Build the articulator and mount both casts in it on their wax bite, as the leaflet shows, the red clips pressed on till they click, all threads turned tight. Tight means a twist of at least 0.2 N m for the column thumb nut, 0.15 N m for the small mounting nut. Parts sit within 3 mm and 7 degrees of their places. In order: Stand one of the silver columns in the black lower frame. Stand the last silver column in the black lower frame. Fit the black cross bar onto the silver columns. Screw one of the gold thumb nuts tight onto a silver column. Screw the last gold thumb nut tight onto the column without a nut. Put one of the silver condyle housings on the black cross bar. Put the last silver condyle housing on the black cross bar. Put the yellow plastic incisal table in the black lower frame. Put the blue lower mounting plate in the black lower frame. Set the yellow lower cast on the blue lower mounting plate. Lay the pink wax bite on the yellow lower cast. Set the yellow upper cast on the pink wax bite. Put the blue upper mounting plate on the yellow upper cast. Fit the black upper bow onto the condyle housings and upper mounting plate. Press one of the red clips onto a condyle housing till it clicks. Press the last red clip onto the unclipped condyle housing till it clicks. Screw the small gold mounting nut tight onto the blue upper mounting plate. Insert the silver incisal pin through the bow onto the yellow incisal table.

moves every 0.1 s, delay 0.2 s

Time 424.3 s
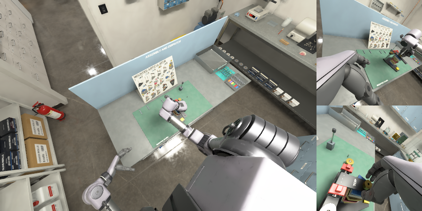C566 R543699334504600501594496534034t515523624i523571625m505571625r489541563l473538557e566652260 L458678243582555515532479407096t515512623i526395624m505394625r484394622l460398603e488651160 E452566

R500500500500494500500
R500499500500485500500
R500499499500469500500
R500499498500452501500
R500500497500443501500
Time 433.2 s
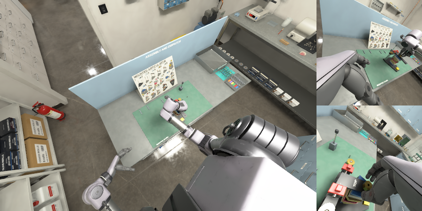C566 R543699335504600501592496539034t515522624i523570625m505571626r489540564l473538558e568652260 L458678243582555515532479407096t515512623i526395624m505394625r484394622l460398603e488651160 E452566

R500500500500497500500l500500501
R500500500500490500500
R500500499500478500500
R500499498500460500500
R500499498500447500500
R501499498500441501500
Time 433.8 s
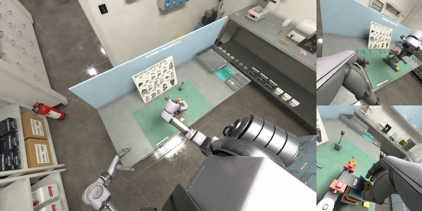C566 R543699335503600502585496552033t515523624i523571625m505571626r489540566l473538559e570651256 L458678243582555515532479407096t515512623i526395624m505394625r484394622l460398603e488651160 E452566

R500499498500440501500
R501499498501439501500
R501499499501440501500
R502499500500439501500
R502498502499440502500
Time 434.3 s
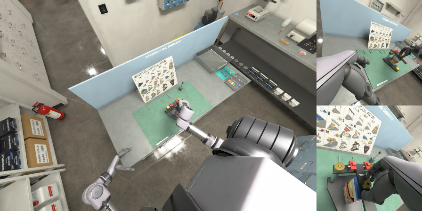C566 R543699334501600503502497600033t515523624i523571625m505571626r489540566l473538559e598642249 L458678243582555515532479407096t515512623i526395624m505394625r484394622l460398603e487651160 E452566

R501498502499446502500
R500498502499453501500
R499499501499456501500
R499498500499459501500
R498497500500459501500
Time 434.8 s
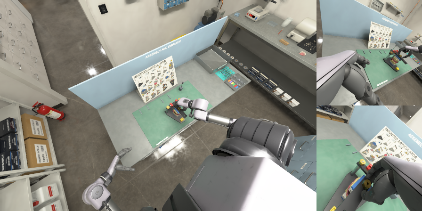C566 R543698334498600502417497556033t515523624i523571625m505571626r489540566l473538559e624620274 L458678243582555515532479407096t515512623i526395624m505394625r484394622l460398603e487651160 E452566

R498497499499458500500
R499498500499457500500
R499498500499456500500
R500500500499450500500
R501501501498444500500
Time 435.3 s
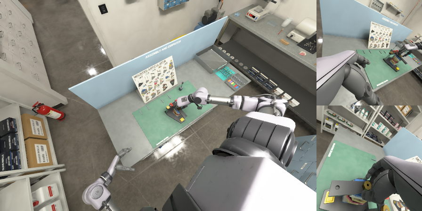C566 R543698334497600501401497485033t515523624i523571625m505571626r489540566l473538559e623608298 L458678243582555515532479407096t515512623i526395624m505394625r484394622l460398603e488651160 E452566

R501501502498441500500
R500500502499441499500
R499500501499451499500
R499500501499467498500
R501500501499482498500
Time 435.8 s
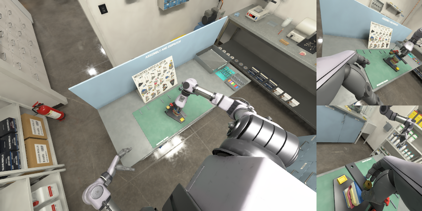C566 R544698335497600498458497409033t515523624i523571625m505571626r489540566l473538559e601628300 L458678243582555515532479408096t515512623i526395624m505394625r484394622l460398603e488651160 E452566

R500500500
R501500500500498499500
hold
R500500500500500500500
hold
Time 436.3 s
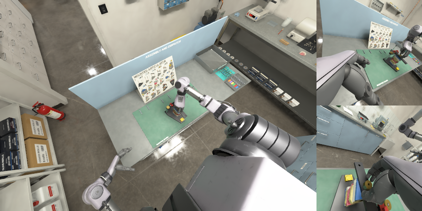C566 R544698335499600496487496401033t515523624i523571625m505571626r489540566l473538559e590635299 L458678243582555515532479407096t515512623i526395624m505394625r484394622l460398603e488651160 E452566

R500500500m500498499
Rt500504500i500496500m500495499
Rt500508500i499493500m500492500
Rt500511500i499490500m500491500
Rt500504500i500496500m500496500
Rt500499500i500495500m500501500
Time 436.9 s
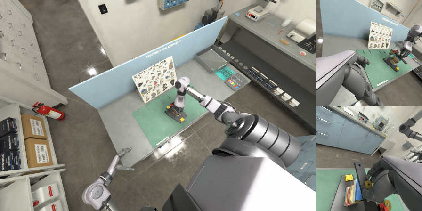C566 R544698335499600496487496401023t515528624i522566625m505565625r489540566l473538559e590635299 L458678243582555515532479407096t515512623i526395624m505394625r484394622l460398603e488651160 E452566

Rt501504498i500498499m500497498
Rt501512497i500495499m500494498r500500497l500500498
Rt502516496i500494498m500492497
Rt501512497i500495498m500494498r500500497l500500497
Rm500493498r500500497
Rr500500497l500500498
Rl500500498
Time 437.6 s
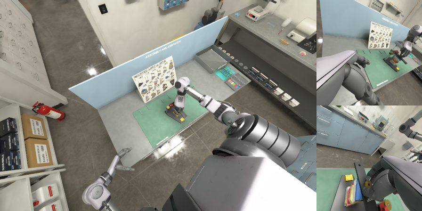C566 R544698335499600496487496401017t515531624i522563625m505563625r489540563l473538557e590635299 L458678243582555515532479407096t515512623i526395624m505394625r484394622l460398603e488651160 E452566

R500500500500507500500r500500497l500500498
R500501499500516500500
R500501499500533500500r500501497l500501498
R500500498500548500500t501511497i500495499m500493497l500501498
R500499497500557500500t501513496i500494499m500492497r500501498l500501498
